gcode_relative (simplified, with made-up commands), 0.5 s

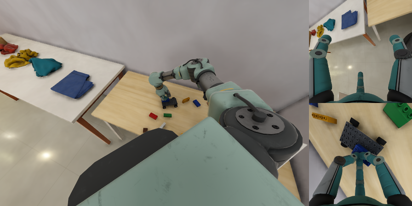R 488 -397 69, -15 -35 -93, 37 85 -38, 0, tips 0 -9 148, 6 0 146, -6 0 146. L 345 467 495, 66 -35 -66, -56 -82 -12, 142, tips 0 82 147, 71 -41 147, -71 -41 147. Base. Head -32 55. Camera 83 -34 757, 49 -31 -82, -53 -85 0

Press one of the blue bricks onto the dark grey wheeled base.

T1 G91 G1 X0.4 Y-0.7 Z-13.7 A0.0 B0.0 C0.0 S0.1
T1 M100 (index) 0.6 0.8 0.7
T1 M100 (middle) -0.6 1.0 0.7
